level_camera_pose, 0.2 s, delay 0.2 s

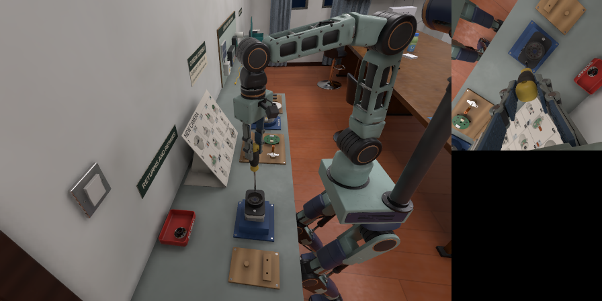R 55 436 558, 1 100 0, -72 1 -70, 31. Base. Camera 731, -4 61 79, 100 7 0
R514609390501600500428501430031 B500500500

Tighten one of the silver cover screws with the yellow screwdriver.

R515610390500600500401500516000
